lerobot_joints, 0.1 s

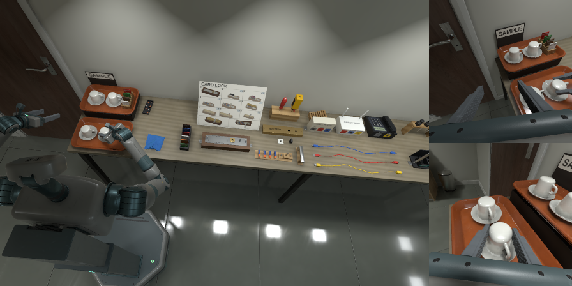R joints 26 5 -38 109 -144 71 -12, 590 135 58, 39 72 -57, 88 -47 0, 57. L joints 16 60 -1 135 53 -80 -149, 577 386 222, 74 -15 -66, -19 -98 0, 88. Torso joints 701. Base. Camera -195 -528 1427, 49 -2 -87, 7 -100 6
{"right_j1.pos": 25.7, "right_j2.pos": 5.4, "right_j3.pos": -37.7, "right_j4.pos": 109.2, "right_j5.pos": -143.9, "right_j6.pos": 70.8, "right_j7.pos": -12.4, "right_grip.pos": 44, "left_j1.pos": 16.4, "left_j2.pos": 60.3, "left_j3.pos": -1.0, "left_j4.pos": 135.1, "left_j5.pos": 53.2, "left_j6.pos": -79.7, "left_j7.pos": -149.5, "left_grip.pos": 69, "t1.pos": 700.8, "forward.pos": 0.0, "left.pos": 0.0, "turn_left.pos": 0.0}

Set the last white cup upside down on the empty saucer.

{"right_j1.pos": 25.8, "right_j2.pos": 5.4, "right_j3.pos": -37.7, "right_j4.pos": 109.1, "right_j5.pos": -143.9, "right_j6.pos": 70.9, "right_j7.pos": -12.4, "right_grip.pos": 76, "left_j1.pos": 16.4, "left_j2.pos": 60.3, "left_j3.pos": -1.0, "left_j4.pos": 135.1, "left_j5.pos": 53.2, "left_j6.pos": -79.7, "left_j7.pos": -149.5, "left_grip.pos": 69, "t1.pos": 700.8, "forward.pos": 0.1, "left.pos": 0.0, "turn_left.pos": 0.0}
